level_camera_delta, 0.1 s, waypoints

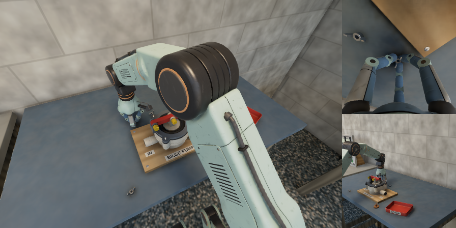R -170 531 450, 0 100 1, -76 0 -65, 11, tips 0 -14 147, 10 6 146, -12 8 146. Base. Camera 546, 0 73 68, 100 0 0

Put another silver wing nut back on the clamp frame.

R500499500500500500489t500504499i498498499m503497498 B500500500
